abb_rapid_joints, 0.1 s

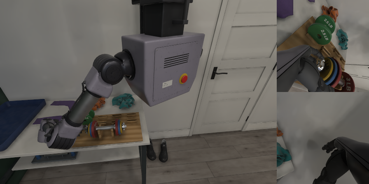R joints 23 17 135 17 -106 6, 499 -312 1232, 22 -6 -97, 97 11 21, 96, tips 15 -12 123, 26 105 124, 5 106 125, -16 106 122, -40 102 103. L joints -1 42 69 108 -86 14, 333 362 924, -35 -93 -8, -74 22 64, 54, tips 15 -1 124, 25 -97 125, 5 -43 74, -11 -40 66, -27 -38 59. Torso joints 594. Base. Camera -424 364 1590, 75 -43 -51, -51 -86 -2
T_ROB_R: MoveAbsJ [23.0,16.9,134.6,17.0,-106.2,5.8], vmax, fine, tool0;
T_ROB_R: g_MoveTo 96.0;
T_ROB_R: Set_thumb [15.0,-12.1,123.1];
T_ROB_R: Set_index [25.9,105.5,124.4];
T_ROB_R: Set_middle [5.0,106.4,125.3];
T_ROB_R: Set_ring [-16.1,106.2,121.7];
T_ROB_R: Set_little [-39.7,102.0,103.2];
T_ROB_L: MoveAbsJ [-1.3,42.0,68.6,107.5,-86.1,14.1], vmax, fine, tool0;
T_ROB_L: g_MoveTo 54.0;
T_ROB_L: Set_thumb [15.1,-1.2,124.2];
T_ROB_L: Set_index [25.1,-97.1,124.6];
T_ROB_L: Set_middle [5.0,-43.3,74.1];
T_ROB_L: Set_ring [-11.3,-39.7,65.8];
T_ROB_L: Set_little [-27.1,-37.8,59.5];
Set_torso [593.5];
Set_base [0.0,0.0,0.0];

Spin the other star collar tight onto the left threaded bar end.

T_ROB_R: MoveAbsJ [23.0,16.9,134.6,16.9,-106.2,5.7], vmax, fine, tool0;
T_ROB_R: Set_thumb [15.0,-12.0,123.1];
T_ROB_R: Set_index [25.9,105.4,124.4];
T_ROB_R: Set_ring [-16.1,106.2,121.8];
T_ROB_L: MoveAbsJ [-5.9,45.6,72.1,112.3,-84.2,13.7], vmax, fine, tool0;
T_ROB_L: g_MoveTo 52.6;
T_ROB_L: Set_index [25.1,-93.1,125.7];
T_ROB_L: Set_middle [5.0,-43.4,74.2];
T_ROB_L: Set_ring [-11.5,-40.1,65.4];
T_ROB_L: Set_little [-27.1,-37.8,59.6];
Set_base [0.0,0.1,0.0];
